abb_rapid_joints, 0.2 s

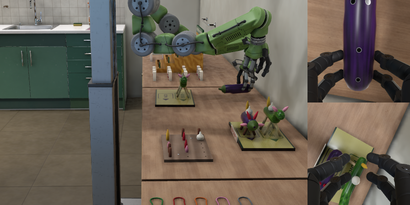R joints 14 1 79 37 137 154 79, 555 -228 254, 9 33 -94, 84 48 25, 25, tips 18 -21 147, 18 20 147, -18 21 146, -18 -21 147. L joints 6 40 0 60 54 -138 -32, 597 249 76, -13 -4 -99, -21 98 -1, 43, tips 19 29 146, 18 -30 146, -18 -30 146, -18 29 146. Torso joints 779. Base. Camera 159 -2048 646, -2 96 -27, 100 2 0
T_ROB_R: MoveAbsJ [14.1,1.2,78.9,37.3,136.9,153.9,79.1], vmax, fine, tool0;
T_ROB_R: g_MoveTo 25.1;
T_ROB_R: Set_thumb [17.9,-20.7,146.7];
T_ROB_R: Set_index [18.4,20.5,146.6];
T_ROB_R: Set_middle [-18.4,20.7,146.4];
T_ROB_R: Set_ring [-18.4,-21.0,146.8];
T_ROB_L: MoveAbsJ [6.4,40.1,-0.5,60.3,53.7,-137.5,-31.7], vmax, fine, tool0;
T_ROB_L: g_MoveTo 43.1;
T_ROB_L: Set_thumb [18.9,29.2,145.9];
T_ROB_L: Set_index [18.4,-29.9,146.0];
T_ROB_L: Set_middle [-18.4,-30.0,146.1];
T_ROB_L: Set_ring [-18.4,29.1,146.2];
Set_torso [779.3];
Set_base [0.0,0.0,0.0];

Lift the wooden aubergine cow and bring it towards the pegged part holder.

T_ROB_R: MoveAbsJ [14.1,1.1,78.9,37.4,137.0,153.9,79.1], vmax, fine, tool0;
T_ROB_R: Set_thumb [17.9,-21.5,146.4];
T_ROB_R: Set_index [18.4,20.4,146.6];
T_ROB_R: Set_middle [-18.4,20.4,146.3];
T_ROB_R: Set_ring [-18.4,-20.5,146.7];
T_ROB_L: MoveAbsJ [6.5,37.9,8.5,60.9,67.8,-155.1,-17.5], vmax, fine, tool0;
T_ROB_L: g_MoveTo 28.6;
T_ROB_L: Set_thumb [18.8,5.1,138.0];
T_ROB_L: Set_index [18.4,4.4,133.1];
T_ROB_L: Set_middle [-18.4,5.2,132.5];
T_ROB_L: Set_ring [-18.4,-5.2,132.6];
